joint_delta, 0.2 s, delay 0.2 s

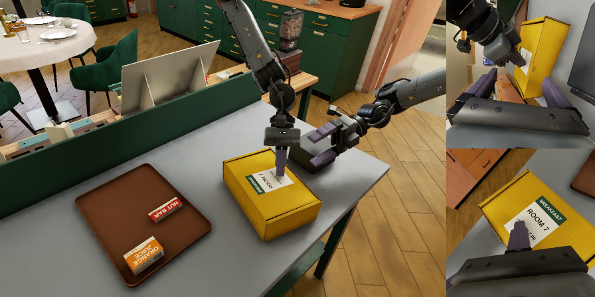R joints 46 8 -126 78 11 -33 -106, 323 121 98, 37 56 -74, 83 -56 -1, 0. L joints -25 21 -66 80 66 13 119, 210 128 136, 95 -7 -31, -31 3 -95, 94. Torso joints 774. Base. Camera 735 526 628, -38 -68 -63, -87 49 0

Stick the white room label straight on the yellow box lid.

R482500512482504510482503 L500501500501500500500500 B500500500
